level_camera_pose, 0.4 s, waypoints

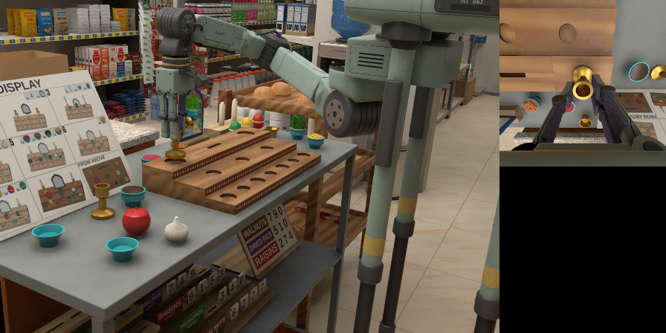R -160 333 1263, 0 100 0, -50 0 -87, 29. Base. Camera 475, 2 31 95, 100 -5 0
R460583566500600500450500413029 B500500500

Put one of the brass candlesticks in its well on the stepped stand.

R460586566500600500450500413025
